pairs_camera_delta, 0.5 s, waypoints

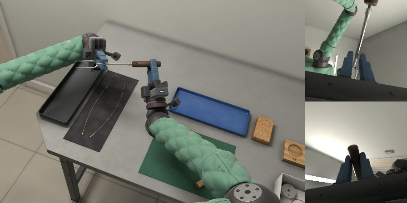R -3 -126 1089, -12 -98 15, -37 18 91, 18. L -155 -121 1029, 37 43 -82, 13 -90 -42, 15. Camera 1018, 9 -62 -78

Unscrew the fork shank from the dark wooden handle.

R: position x=-1 y=+0 z=+0 rotation rx=+0.0 ry=+0.0 rz=+0.1 grip=-18 | L: position x=-1 y=+0 z=-1 rotation rx=+4.5 ry=+0.0 rz=+1.6 grip=+9
